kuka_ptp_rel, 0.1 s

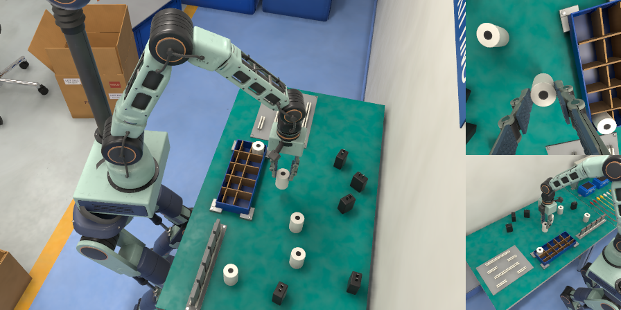R joints -10 22 -2 112 1 46 107, 468 66 916, 1 0 -100, -99 16 -1, 38. Torso joints 317. Base. Camera 405 -733 2000, -7 61 -79, 99 11 0

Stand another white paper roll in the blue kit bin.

PTP_REL {A1 -2.39, A2 -1.64, A3 0.46, A4 2.40, A5 -0.28, A6 -0.78, A7 3.00}
GRIP(29.2)
